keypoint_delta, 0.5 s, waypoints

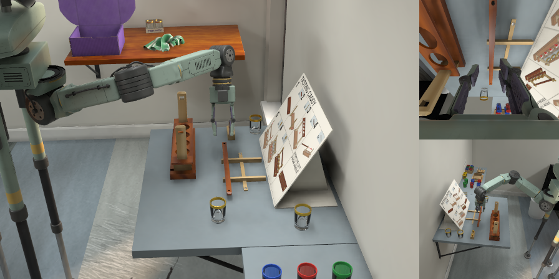R 26 810 1491, 1 94 -34, 100 0 2, 42. Base. Camera 942, -1 49 87, 100 2 0

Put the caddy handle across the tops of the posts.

R500500500 B474570501
